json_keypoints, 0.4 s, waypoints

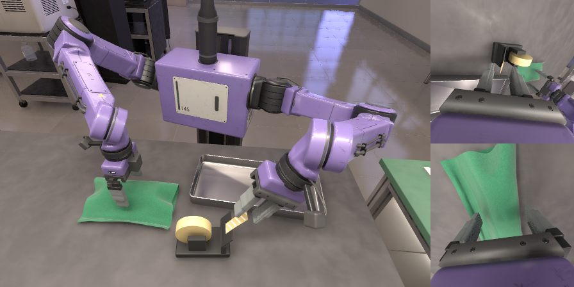R 489 -62 50, 0 0 -100, -97 -24 0, 94. L 518 264 135, 17 -47 -87, 30 -81 50, 36. Base. Camera 817 289 566, -72 -24 -65, -33 94 1
{"right": {"points": [489.6, -62.0, 169.6, 544.6, -48.8, 49.4, 434.2, -75.7, 49.7]}, "left": {"points": [497.7, 320.2, 238.7, 526.8, 240.9, 148.9, 510.2, 286.5, 120.8]}, "base": [0.0, 0.0, 0.000]}

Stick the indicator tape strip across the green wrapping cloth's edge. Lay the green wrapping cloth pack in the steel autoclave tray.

{"right": {"points": [490.2, -61.9, 138.0, 545.3, -48.6, 18.0, 434.9, -75.6, 18.1]}, "left": {"points": [504.2, 305.5, 208.8, 532.7, 226.1, 119.0, 516.5, 271.8, 90.9]}, "base": [1.1, 0.0, -0.001]}
